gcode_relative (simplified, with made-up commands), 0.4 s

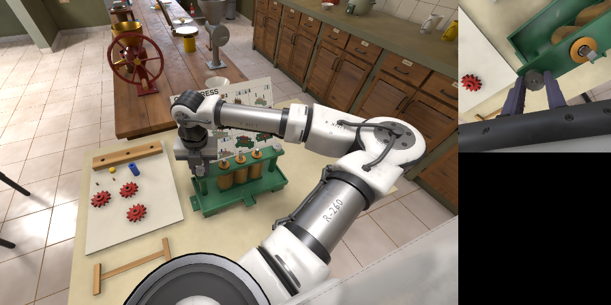R 607 -82 190, 0 0 -100, -36 -93 0, 29. Base. Head -22 49. Camera 243 -29 677, 61 -25 -75, -37 -93 0

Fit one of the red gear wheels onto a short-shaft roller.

G91 G1 X-0.1 Y0.1 Z0.9 A0.0 B0.0 C0.0 S41.2
